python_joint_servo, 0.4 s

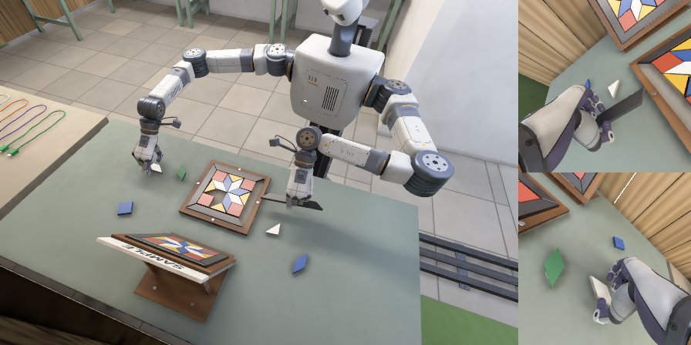R joints 73 66 -74 82 83 -53 1, 631 -422 13, 0 0 -100, 97 25 0, 23, tips 16 20 106, 16 73 108, 7 43 74, -10 40 66, -21 39 60. L joints 91 32 -91 119 54 -98 102, 512 91 56, 0 0 -100, -95 -32 0, 10, tips 17 -29 107, 18 -63 109, 7 -45 63, -10 -42 56, -22 -41 51. Torso joints 611. Base. Camera 972 234 786, -54 -31 -78, -53 85 3
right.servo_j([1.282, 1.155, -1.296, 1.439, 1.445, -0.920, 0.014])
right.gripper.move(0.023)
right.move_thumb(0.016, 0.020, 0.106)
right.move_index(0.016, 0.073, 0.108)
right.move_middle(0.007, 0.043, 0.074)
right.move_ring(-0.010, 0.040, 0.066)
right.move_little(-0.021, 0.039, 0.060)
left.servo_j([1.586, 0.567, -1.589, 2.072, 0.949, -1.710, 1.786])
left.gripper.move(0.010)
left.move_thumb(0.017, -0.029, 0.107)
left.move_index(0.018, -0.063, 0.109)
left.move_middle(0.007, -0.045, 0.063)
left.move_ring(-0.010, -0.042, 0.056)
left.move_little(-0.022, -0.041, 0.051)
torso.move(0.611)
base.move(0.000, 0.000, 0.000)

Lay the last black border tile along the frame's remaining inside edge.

right.servo_j([1.311, 1.160, -1.329, 1.442, 1.457, -0.914, 0.016])
left.servo_j([1.667, 0.339, -1.668, 1.851, 1.119, -1.862, 2.154])
left.gripper.move(0.000)
left.move_thumb(0.017, -0.035, 0.103)
left.move_index(0.019, -0.056, 0.105)
left.move_ring(-0.010, -0.043, 0.056)
left.move_little(-0.021, -0.041, 0.052)
torso.move(0.609)
